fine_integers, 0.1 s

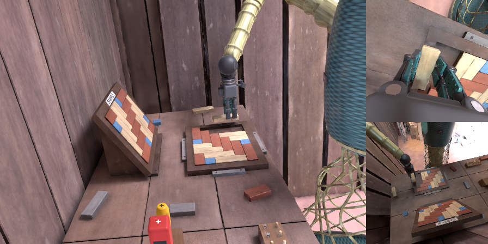R 535 -306 82, -1 0 -100, -28 96 0, 39. Base. Camera 407 971 642, 25 -87 -42, -97 -23 -10
53496,-30560,8152,4463,-30975,3,3872,0,0,0

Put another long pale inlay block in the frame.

54263,-26488,7971,4005,-31058,-129,0,15,4,5
